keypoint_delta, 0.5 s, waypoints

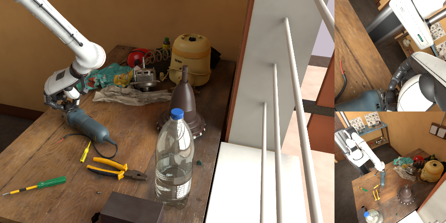R -379 688 1009, -2 96 29, -100 -1 -4, 0, tips 24 53 155, 26 79 157, 9 62 91, -14 58 81, -31 59 74. Base. Camera 1511, 2 56 83, 100 -3 0

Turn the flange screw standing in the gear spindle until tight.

R511500504475500499478500485t500500500i499501500m499499513r500499511l501497509 B500500500
